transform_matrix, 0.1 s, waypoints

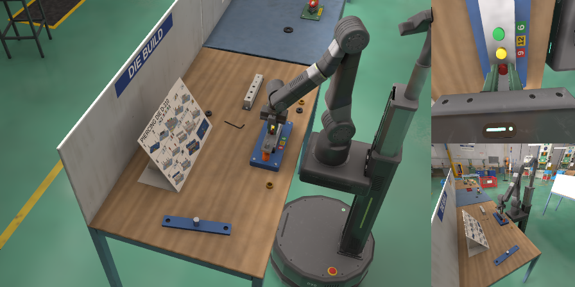R 323 45 120, 0 0 -100, -100 0 0, 17. Base. Camera 82 1444 1493, 24 -65 -72, -95 -32 -2
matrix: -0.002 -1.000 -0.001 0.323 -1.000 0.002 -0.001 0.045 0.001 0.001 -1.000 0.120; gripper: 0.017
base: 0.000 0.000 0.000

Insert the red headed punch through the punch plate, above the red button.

matrix: -0.005 -1.000 -0.004 0.323 -1.000 0.005 -0.005 0.045 0.005 0.004 -1.000 0.116; gripper: 0.000
